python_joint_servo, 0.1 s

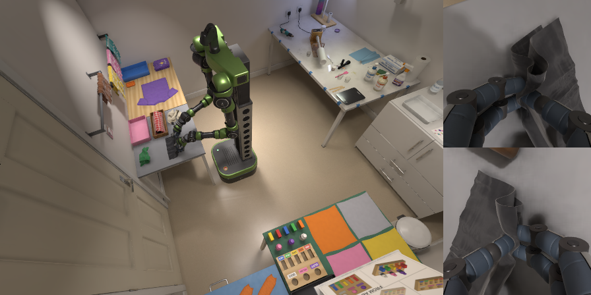R joints -20 -12 100 1 -22 164, 519 -83 31, 47 0 -88, -77 -50 -40, 0, tips 0 -10 142, 12 2 142, -12 -1 146. L joints -21 -12 99 -2 -22 167, 520 77 31, 47 0 -88, 76 -50 41, 0, tips 0 11 143, 12 0 142, -12 0 146. Torso joints 687. Base. Camera 319 1182 1595, -9 -53 -85, -93 34 -11
right.servo_j([-0.350, -0.214, 1.737, 0.025, -0.382, 2.858])
right.gripper.move(0.000)
right.move_thumb(0.000, -0.010, 0.142)
right.move_index(0.012, 0.002, 0.142)
right.move_middle(-0.012, -0.001, 0.146)
left.servo_j([-0.374, -0.207, 1.729, -0.040, -0.375, 2.922])
left.gripper.move(0.000)
left.move_thumb(0.000, 0.011, 0.143)
left.move_index(0.012, 0.000, 0.142)
left.move_middle(-0.012, 0.000, 0.146)
torso.move(0.687)
base.move(0.000, 0.000, 0.000)

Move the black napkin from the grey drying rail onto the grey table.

right.servo_j([-0.353, -0.223, 1.748, 0.015, -0.385, 2.868])
right.gripper.move(0.006)
right.move_thumb(0.000, -0.022, 0.143)
right.move_index(0.012, 0.022, 0.145)
right.move_middle(-0.012, 0.015, 0.146)
left.servo_j([-0.377, -0.218, 1.742, -0.049, -0.378, 2.932])
left.gripper.move(0.005)
left.move_thumb(0.000, 0.021, 0.144)
left.move_index(0.012, -0.020, 0.146)
left.move_middle(-0.012, -0.016, 0.146)
